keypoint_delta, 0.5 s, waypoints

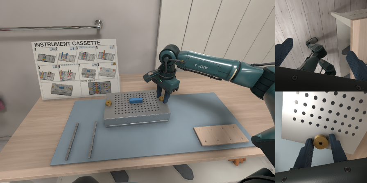R 113 403 428, 0 100 0, -57 0 82, 33. L -487 326 8, -1 100 0, 30 0 95, 110. Base. Camera 1308, 0 65 76, 100 0 0

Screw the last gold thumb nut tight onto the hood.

R500499500522500552478500448 L500500500 B500500500
